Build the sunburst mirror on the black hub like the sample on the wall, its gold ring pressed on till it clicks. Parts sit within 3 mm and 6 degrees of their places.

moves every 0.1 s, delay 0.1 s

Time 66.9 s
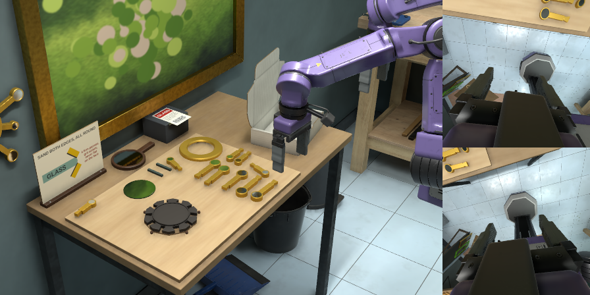C531 R605679627500600500565500576094e682626662 L541700561500600500565500576094e621621563

hold
B500500504
B500500514
B500500530
L500500498 B500500546
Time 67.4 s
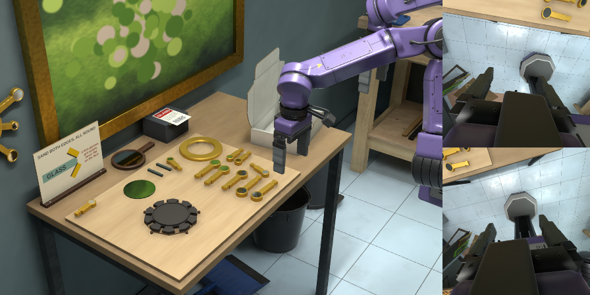C531 R604679625500600500562500578094e678626662 L542700557500600500562500578094e622621561

R499500498 B500500559
B500500568
B500500575
R500500499 L500500499 B500500579
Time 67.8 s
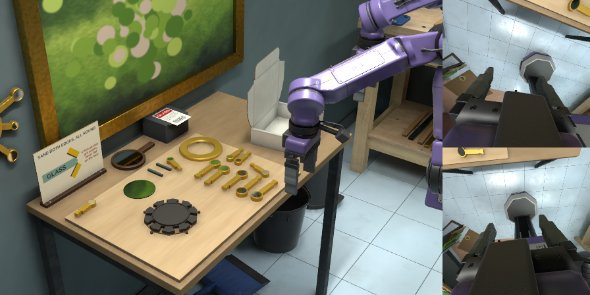C531 R595679610500600500547500588094e662626661 L547700532500600500547500588094e625620551

B500500580
B500500577
B500500570
B500500561
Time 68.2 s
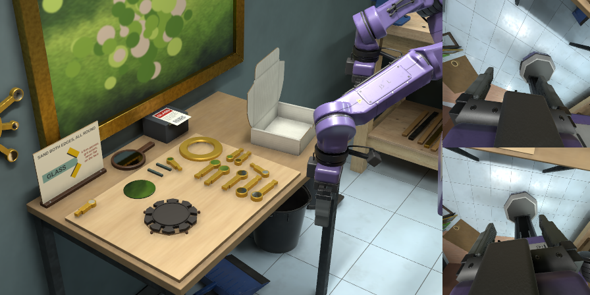C531 R588679591500600500527500596094e643626656 L558700505500600500527500596094e630620541

B500500550
L500499502 B500500536
R500500502 B500500521
B502500507
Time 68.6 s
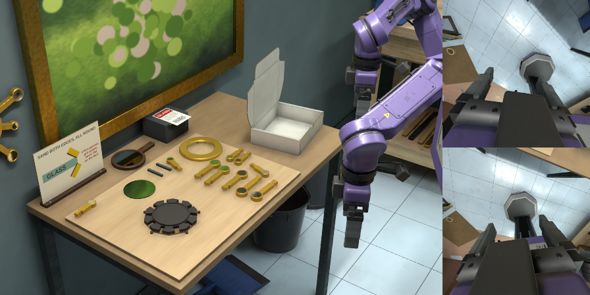C531 R587679582500600500516500599094e634626651 L566700492500600500516500599094e634620536

L499500502 B510500500
R500500502 L499500502 B523500498
B537500499
B549500499
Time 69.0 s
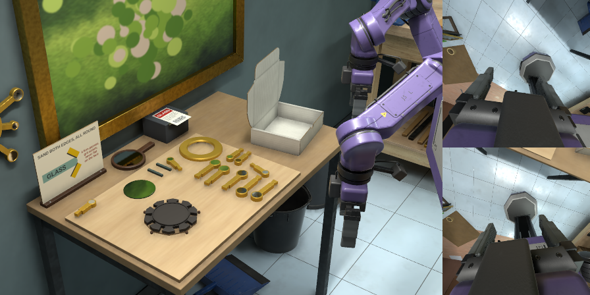C531 R580679583499600500516500599094e626626653 L559700494499600500516500599094e626620537

B558500499
B564500499
B568500499
B569500499
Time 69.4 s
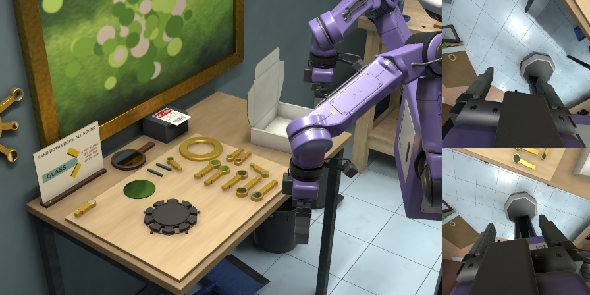C531 R555679588500600500516500599094e602626657 L534700498500600500516500599094e601621541

B568500499
B563500499
B556500499
B546500500
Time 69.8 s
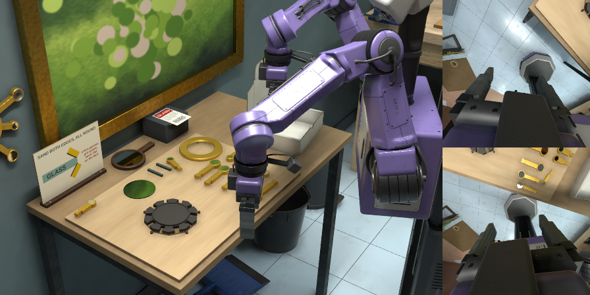C531 R528680592500600500517500599094e577626662 L507700503500600500517500599094e576621546

B534500500
B521500500
B508500498
B501500490
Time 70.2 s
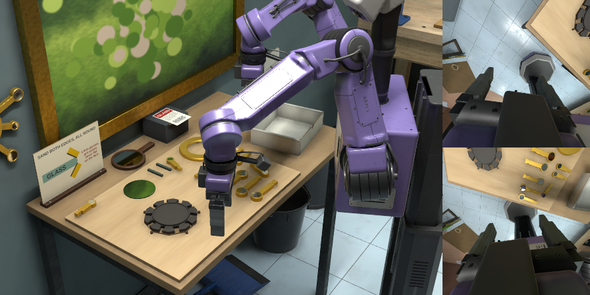C531 R518680594500600500517500599094e567626663 L497700505500600500517500599094e566621547

B499500476
L501499501 B500500460
B500500446
B500500435
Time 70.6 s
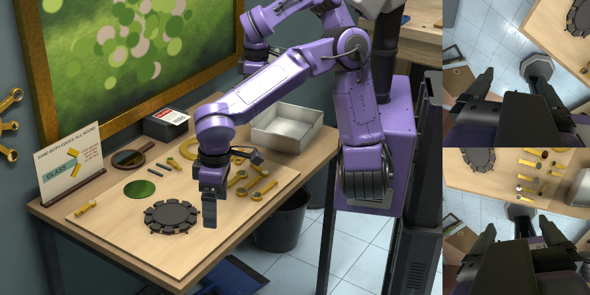C531 R521679602500600500526500597094e575626667 L491700515500600500526500597094e563621551

R500500502 L500500502 B500500427
R502499501 L501499501 B500500423
B500500422
B500500425
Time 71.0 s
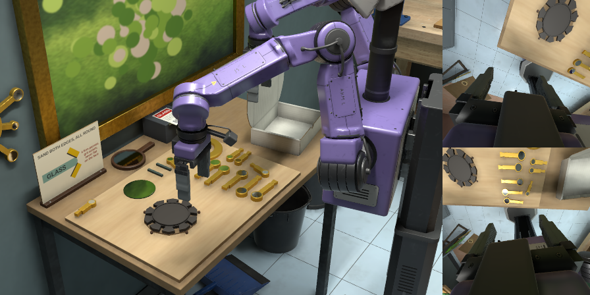C531 R527679621500600500546500589094e594626672 L480700542500600500546500589094e557621562

B500500430
B500500440
B500500452
B500500466
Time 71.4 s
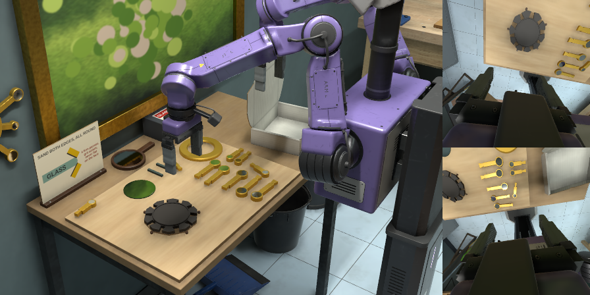C531 R535679634500600500561500580094e609626673 L475700565500600500561500580094e555621571

L500500498 B500500482
R499500498
L500500497
hold
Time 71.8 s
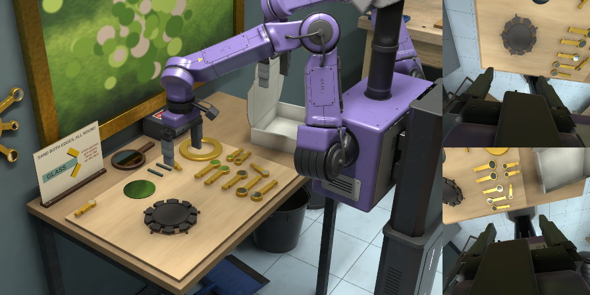C531 R537679636500600500563500578094e612626673 L474700569500600500563500578094e554621573

hold
hold
R501500501 L500500500500500500460
R504500504 L500504500500502500460
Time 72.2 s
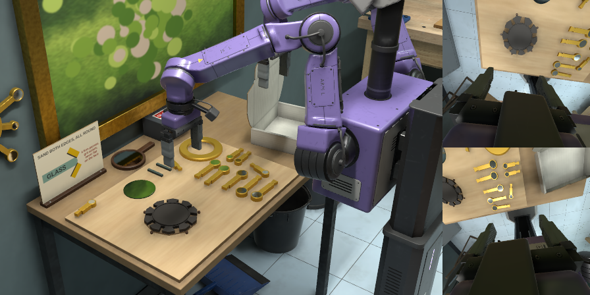C531 R537679636500600500563500578094e612626673 L474700569500600500563500578087e554620573

R509500510 L500510500500506500460
R522500524 L501525501500516500476
R533499536e537506527 L503540503500525500500
R539500542e543509530 L511554511500533500500
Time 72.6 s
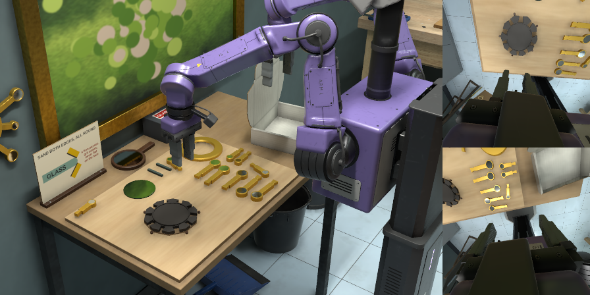C531 R543679643500600500563500578094e620627678 L474708569500600500574500567032e552620571

R535500538e538511526 L521560522500537500500
R524500525 L535563536500540501500
R512500513 L545563547500540500500
R504500504 L552556553500540500500e496501502
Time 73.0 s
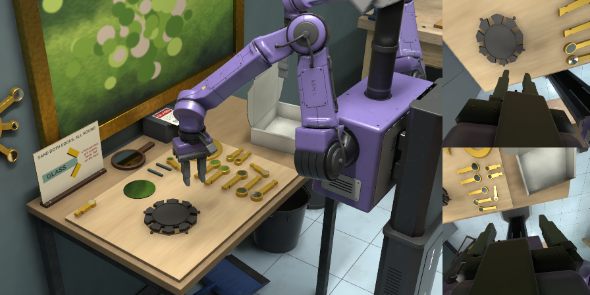C531 R553679653500600500563501578094e630630685 L485730580500600500597500526032e549621572

L554547556500540500500e491501499
L555531558501540500500e495499495
L555517558501540500500e499498495
L554507557501539500500e499499496
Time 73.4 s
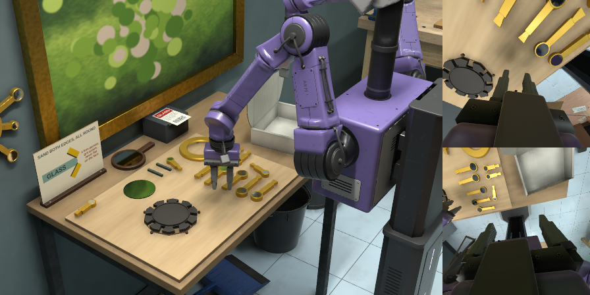C531 R553680653500600500563500578094e631630685 L504743599500600499597500477032e547621573

L551504554501536500500e494500498
L540507543501529499500
L528512530501520499500e488506509
L514513516501510499500e487506509
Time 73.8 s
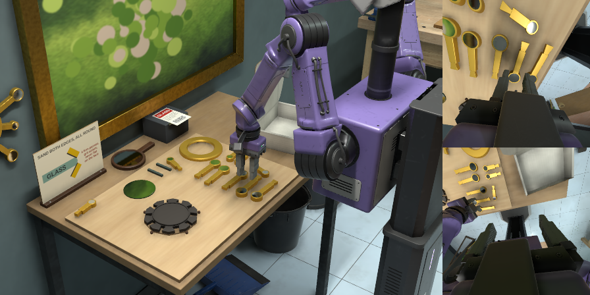C531 R553679653500600500563500578094e631630685 L519746615500600499582500442032e545622574

L506511507e488505506
hold
L500502500
hold
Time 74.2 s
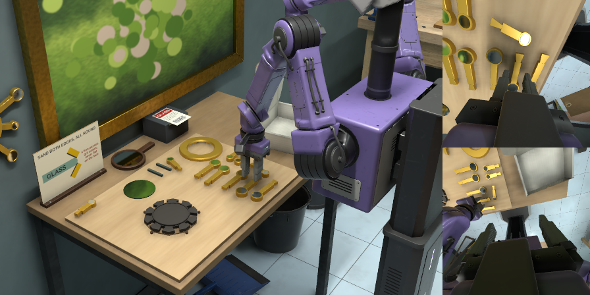C531 R553679653500600500563500578094e631630685 L521749616500600500580500440032e542623576

hold
L499506499
L499512499500501500500
L499519499
L499520500
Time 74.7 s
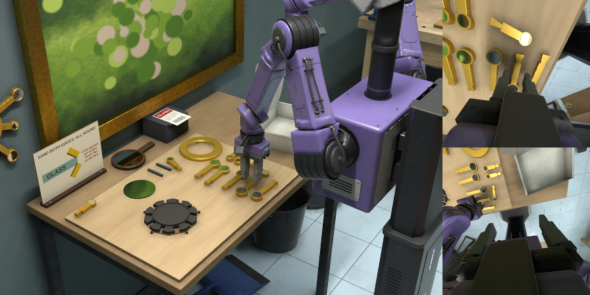C531 R553679653500600500563500578094e631630685 L521751616500600500580500439032e541625578

L500515500
hold
hold
L500500499
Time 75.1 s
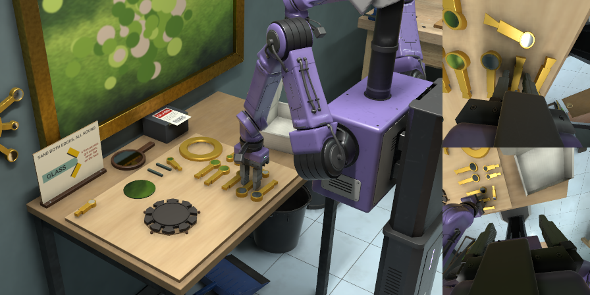C531 R553680653500600500563500578094e631630685 L521756616500600500579500439032e539627581

L500500499500500500468
hold
hold
hold
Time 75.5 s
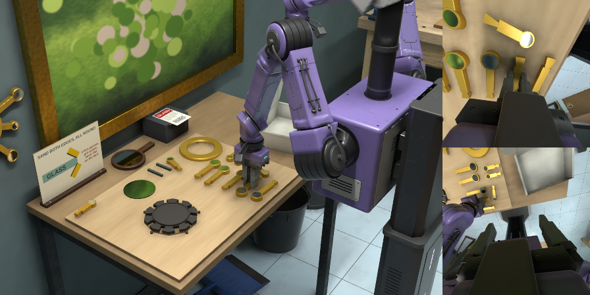C531 R553679653500600500563500578094e631630685 L521756616500600500579500439015e539627581

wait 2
L500495500
L500489500
L500479500
L497472498
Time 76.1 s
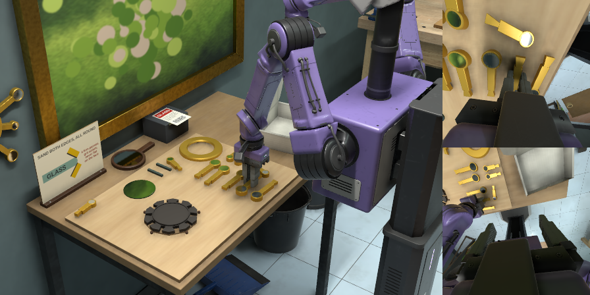C531 R553680653500600500563500578094e631630685 L521753616500600500579500439015e540625578

L487475491500501500500
L474483482500503500500
L456493470500505500500
L442498461500507500500
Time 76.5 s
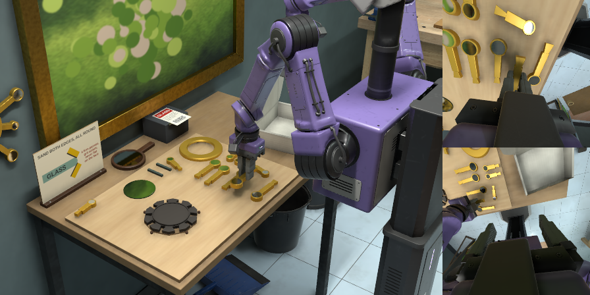C531 R553679653500600500563500578094e631630685 L513745611500600500577500437015e538622569

L434500454500508500500
L431500452499508501500e465507470
L430500451499508501500e467509470
L429500452499508501500
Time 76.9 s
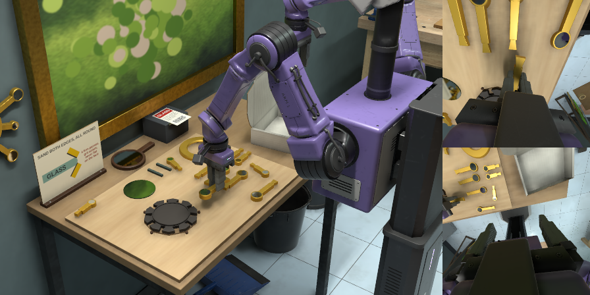C531 R553680653500600500563500578094e631630685 L489745595501600500571500430015e524624558

L429500452500508501500
L429501451500508501500
L429500450499508501500
L431501451499508501500
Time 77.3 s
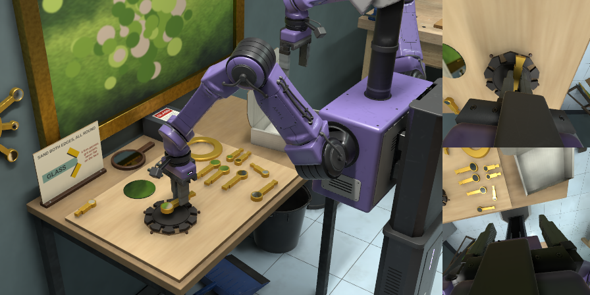C531 R553680653500600500563500578094e631630685 L464746579501600501564500423015e512630545

L437504456499507501500
L446509463500506501500
L463513475
L479515486
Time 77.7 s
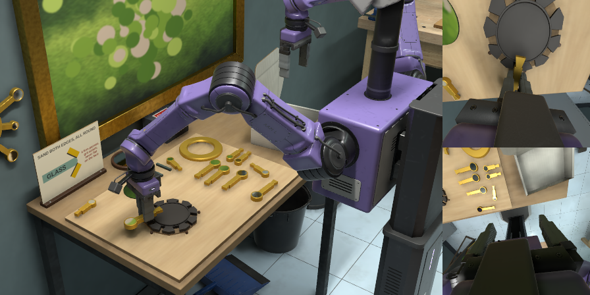C531 R553680653500600500563500578094e631630685 L444748565501600501558500418015e502640537

L492512496499501501500
L497507500
hold
hold
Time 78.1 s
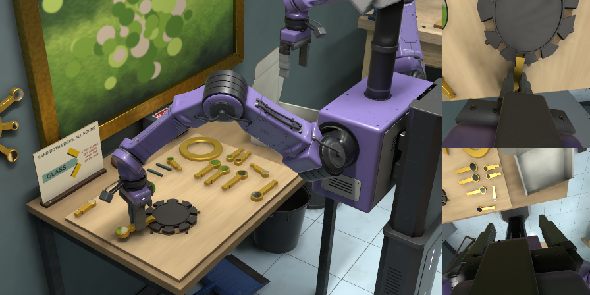C531 R553680653500600500563500578094e631630685 L442752564501600500557499418015e500642537

hold
hold
L501501501
L501504501
L501507501
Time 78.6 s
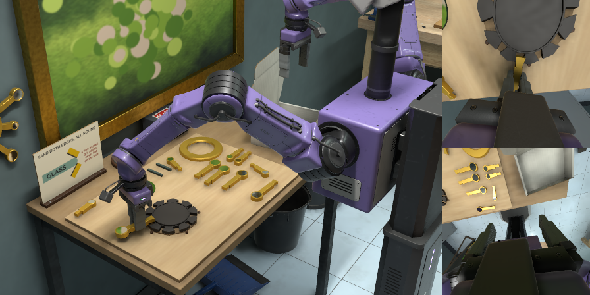C531 R553679653500600500563500578094e631630685 L442752564500600500557499418015e500643537

L500509500
L500509500
L500508500
L500505500
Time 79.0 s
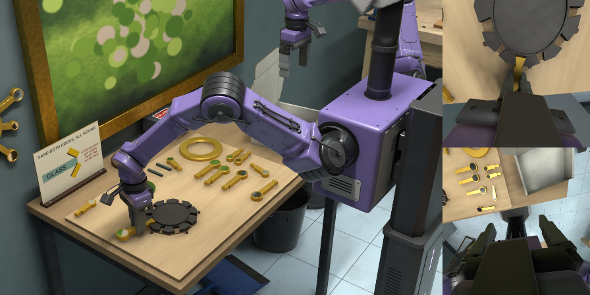C531 R553680653500600500563500578094e631630685 L442755564501600500557499418015e499644538

hold
hold
hold
L500500500500500500510
L500500500500500500506
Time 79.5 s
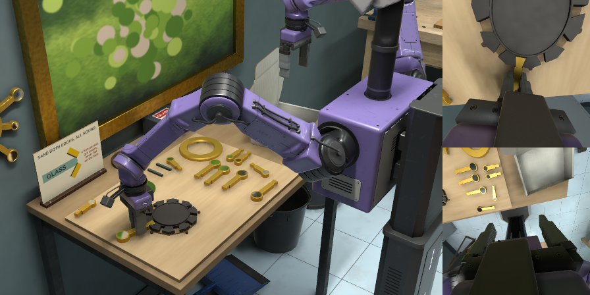C531 R553679653500600500563500578094e631630685 L442756564500600500557499418015e498644538

hold
hold
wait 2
L500496500
L500490500
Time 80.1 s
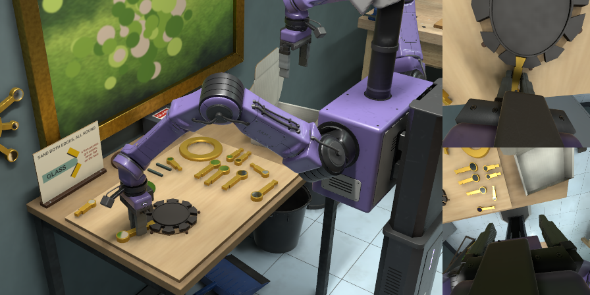C531 R553680653500600500563500578094e631630685 L442756564500600500557499418021e499644538

L501479501
L503472503
L510475513500498500500
L520484525500496500511
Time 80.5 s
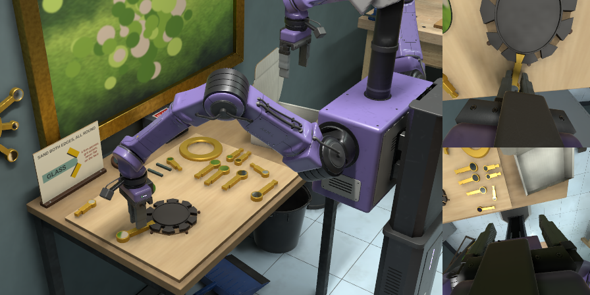C531 R553679653500600500563500578094e631630685 L443748565500600500557500418021e502640537

L533493542500493500500
L543498555500492500500
L550500563500490500500
L553500565500490500500e522484547
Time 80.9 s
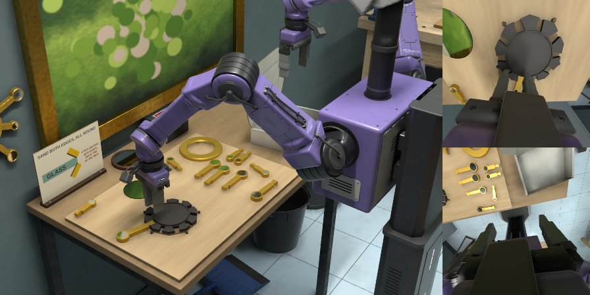C531 R553680653500600500563500578094e631630685 L457746582500600500565500424032e508634548

L554500565500490500500e524487548
L554500566501490499500e526491548
L553500566501490499500e527495546
L552500566501489499500e527498544
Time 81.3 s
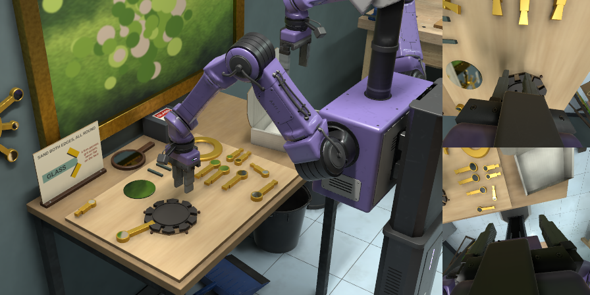C531 R553680653500600500563500578094e631630685 L476746605500600500574500433032e518630566

L549502561500490500500
L544504554501492500500
L531507538501495499500
L517508523501497499500
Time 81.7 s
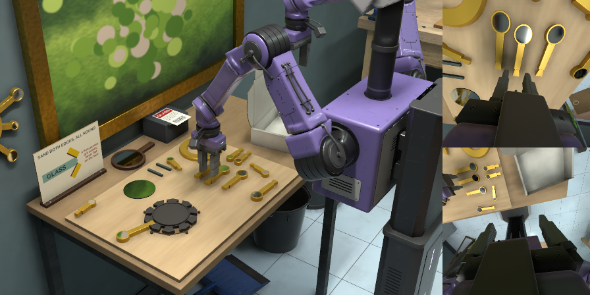C531 R553680653500600500563500578094e631630685 L492747624499600499580500441032e526630579

L506507510
L502505503
L500502501
hold
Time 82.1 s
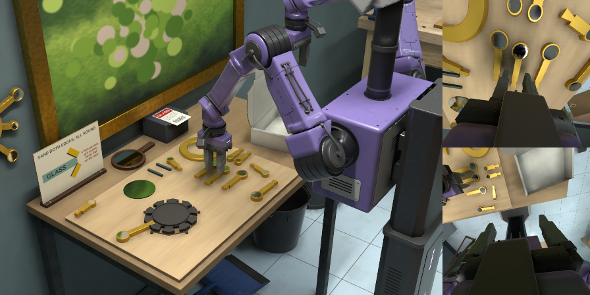C531 R553680653500600500563500578094e631630685 L494749626500600500581500442032e526632581

hold
hold
L500505500500499500500
L500510500
L500517500
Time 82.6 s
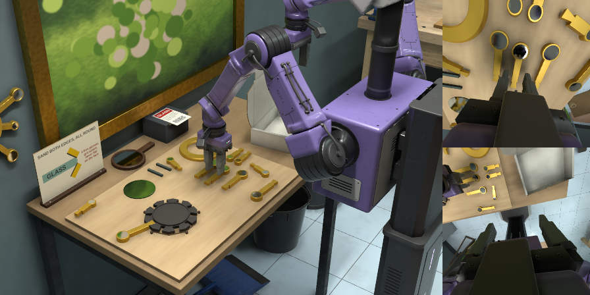C531 R553679653500600500563500578094e631630685 L494750627500600500581500442032e526633582

L500519500
L500514500
L500507500
hold
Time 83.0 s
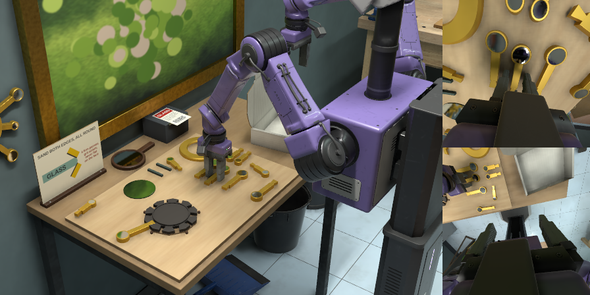C531 R553680653500600500563500578094e631630685 L494756627500600500582500442032e524635584

hold
L500500500500500500468
hold
hold
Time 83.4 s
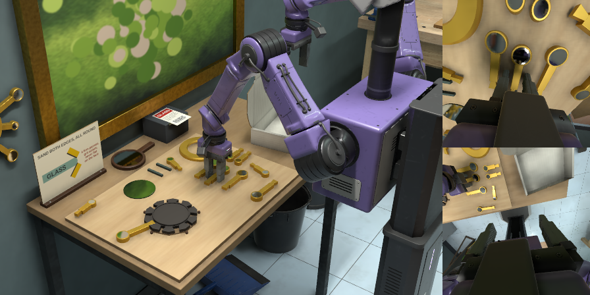C531 R553679653500600500563500578094e631630685 L494756627500600500582500442017e524635584

hold
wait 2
L500495500
L500490499
L500481499
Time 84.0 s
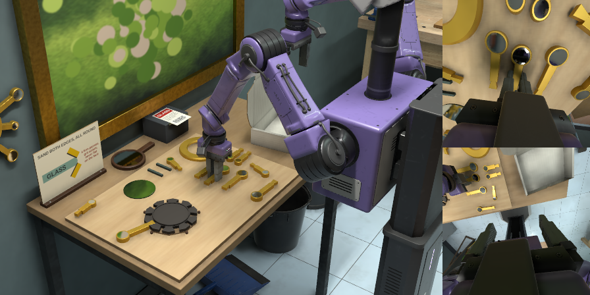C531 R553680653500600500563500578094e631630685 L494755627500600500582500442015e524635583

L498477497500499500500
L490481489500496500500
L479489477500492500500
L464497461500487500500
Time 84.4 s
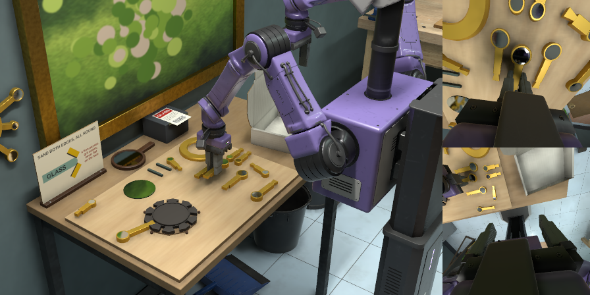C531 R553679653500600500563500578094e631630685 L492748625500600500583500444015e525631579

L454500449500484500500e482499477
L453503447500483500500e480502479
L459506454500485500500
L473508470499490500500
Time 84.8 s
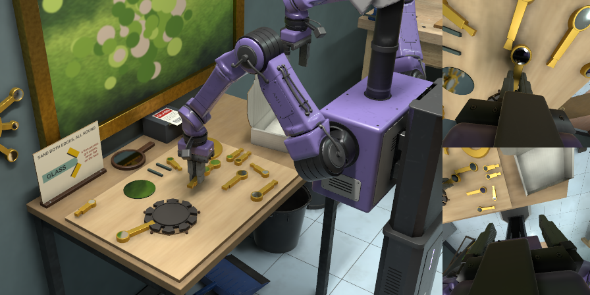C531 R553679653500600500563500578094e631630685 L477749608501600501592500461015e518631571

L485509484499495501500
L495506495
L499503499
hold
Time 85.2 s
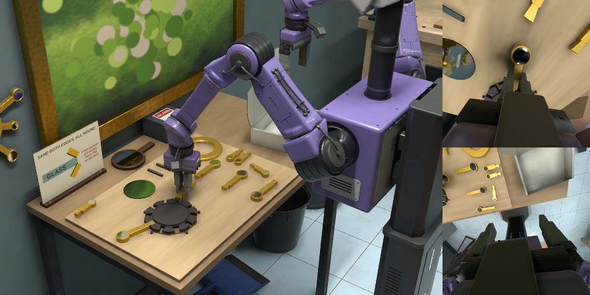C531 R553680653500600500563500578094e631630685 L471751602500600500594500467015e516633570

hold
hold
L500501500
L501502500
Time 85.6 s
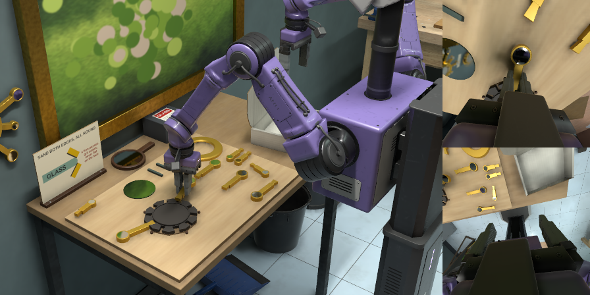C531 R553680653500600500563500578094e631630685 L471752602500600500594500467015e516633570

L501505500
L501507500
L500509500
L500510500
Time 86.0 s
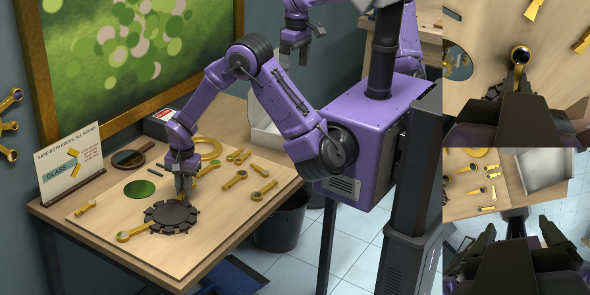C531 R553679653500600500563500578094e631630685 L471754602500600500594500467015e515634571

L500508500
L500506500
hold
hold
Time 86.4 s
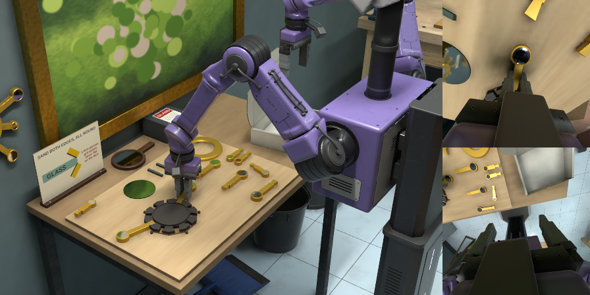C531 R553679653500600500563500578094e631630685 L471756602500600500594500467015e513635572

hold
L500501500500500500510
L500501500500500500506
hold
hold
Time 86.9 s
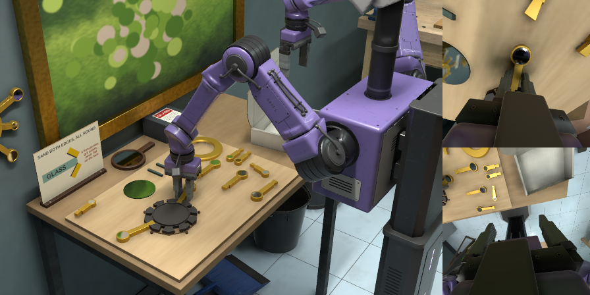C531 R553680653500600500563500578094e631630685 L471756602500600500594500467021e513635572

hold
hold
L500495500
L500489500
L501479501
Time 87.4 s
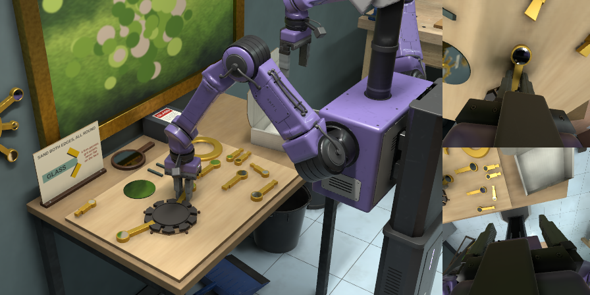C531 R553680653500600500563500578094e631630685 L471755602500600500594500467021e514634571

L503473503
L511476512500502500500
L520485524500504500500
L534494541500507499500
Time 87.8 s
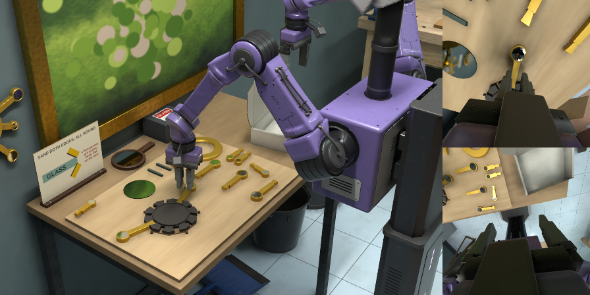C531 R553679653500600500563500578094e631630685 L474747606500600500594501465021e519630570

L544499554500509499500
L552500562500511500500
L555500563500511500500e529505534
L556500564500511500500
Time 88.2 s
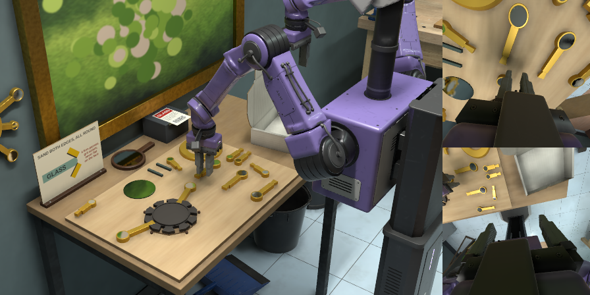C531 R553680653500600500563500578094e631630685 L491747626500600500589500454021e528631580

L555500564500511499500e518511528
L553502562500511499500e505513522
L548503557501510499500e495516518
L536505543501507500500e492515514
